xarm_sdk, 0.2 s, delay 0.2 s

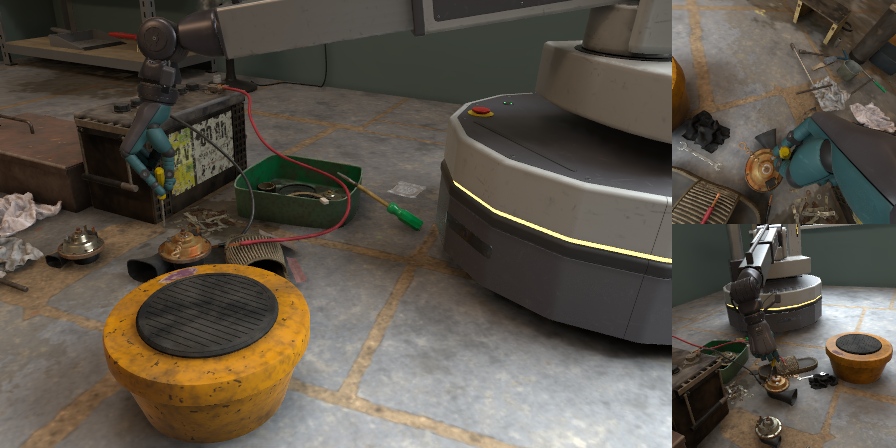R 764 -209 158, -39 24 -89, 91 -4 -42, 0, tips 17 47 120, 26 61 123, 5 40 117, -8 29 64, -17 31 56. Camera 793 685 517, -31 -84 -45, -94 34 3
arm.set_servo_cartesian([763.8, -208.8, 158.1, -154.8, -11.8, 81.8])
arm.set_gripper_position(0)
arm.move_thumb(16.8, 47.4, 120.4)
arm.move_index(25.6, 60.9, 122.6)
arm.move_middle(5.0, 39.7, 116.6)
arm.move_ring(-7.8, 28.6, 64.0)
arm.move_little(-16.9, 30.7, 56.4)

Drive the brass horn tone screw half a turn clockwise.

arm.set_servo_cartesian([763.8, -208.8, 161.5, -154.8, -11.9, 81.8])
arm.move_thumb(14.8, 58.3, 114.4)
arm.move_index(22.6, 46.9, 118.6)
arm.move_middle(5.9, 51.1, 123.0)
arm.move_ring(-7.9, 29.3, 63.1)
arm.move_little(-16.1, 30.8, 58.0)
